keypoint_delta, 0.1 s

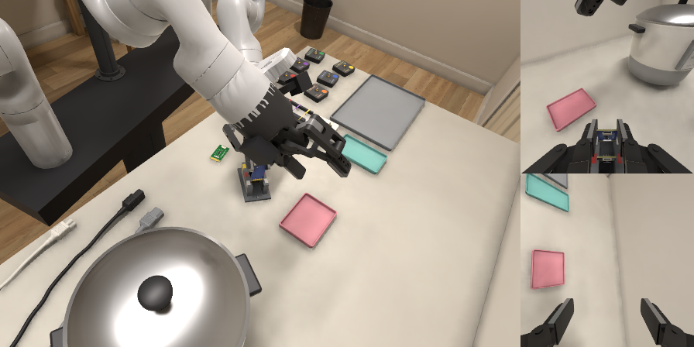R 121 361 306, 75 64 -18, 50 -72 -48, 85. L 45 500 443, 18 57 -80, -98 0 -22, 27. Camera 603, 7 78 63, 100 -10 0

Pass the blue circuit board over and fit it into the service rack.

R500500500 L500501498527502507475502495
